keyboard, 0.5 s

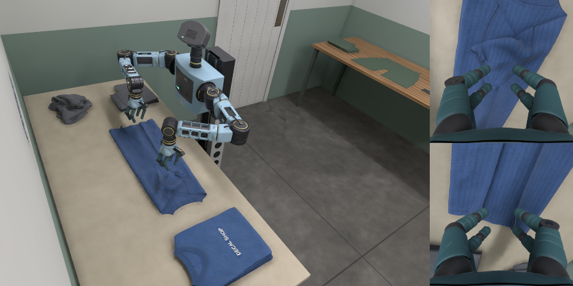R -333 1030 1402, -4 100 -4, -58 -6 -81, 40, tips 19 -28 131, 19 28 131, -19 28 131, -19 -28 131. L -103 1017 1036, 0 100 0, -62 0 -79, 35, tips 19 26 131, 19 -25 131, -19 -26 131, -19 25 131. Base. Camera 1148, 7 64 77, 99 -12 0

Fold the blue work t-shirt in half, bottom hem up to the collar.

R> d22 f9 w32 q15 x1 L> a78 w51 e18
